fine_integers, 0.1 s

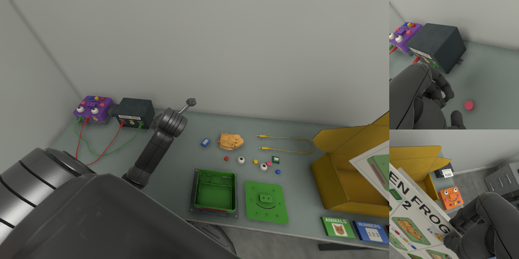R 318 -407 571, -20 12 -97, 84 -49 -23, 0, tips 16 40 124, 22 53 125, 5 51 124, -12 48 121, -27 51 108. L 367 338 121, 23 -4 -97, -21 -98 -1, 11, tips 17 -29 106, 18 -65 108, 7 -44 74, -10 -40 66, -21 -39 60. Base. Head 30 52. Camera 56 36 663, 53 31 -79, 50 -87 0
31829,-40726,57064,-25486,-14614,1662,0,1648,4043,12397,2193,5316,12536,531,5089,12375,-1178,4842,12138,-2745,5090,10841,36744,33768,12126,30869,-3215,3679,1053,1750,-2878,10608,1760,-6500,10776,661,-4362,7371,-1000,-4019,6576,-2105,-3876,5989,0,0,0,5240,9066

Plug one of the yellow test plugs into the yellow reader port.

31826,-40713,57176,-25495,-14620,1664,0,1549,7009,10890,1875,3122,11422,506,4129,11821,-1123,4496,11956,-2753,5093,10840,39485,27129,12101,30203,-5552,3771,1066,1745,-2909,10637,1759,-6505,10771,661,-4363,7382,-1006,-4007,6572,-2068,-3882,5992,-3,-1,1,5251,9067
